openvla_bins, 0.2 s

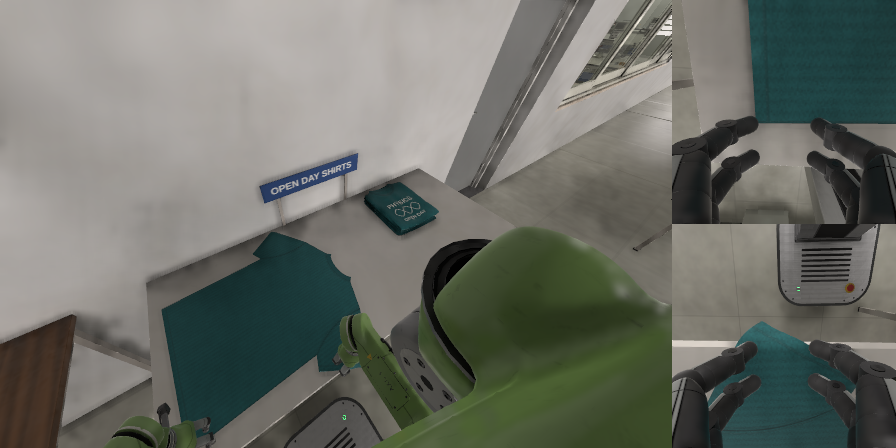R 53 440 732, 0 70 72, -82 41 -40, 47, tips 18 -32 147, 18 31 147, -18 31 147, -18 -32 147. L -375 585 590, 0 70 72, 82 -41 39, 48, tips 18 32 146, 18 -32 146, -18 -32 146, -18 31 146. Base. Head -34 46. Camera 1679, 0 -70 -72

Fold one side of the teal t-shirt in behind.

130 134 134 128 128 128 97 128 128 128 128 128 128 128 128 128 128 128 128 131 133 135 128 128 128 98 128 128 128 128 128 128 128 128 128 128 128 128 128 128 128 128 128
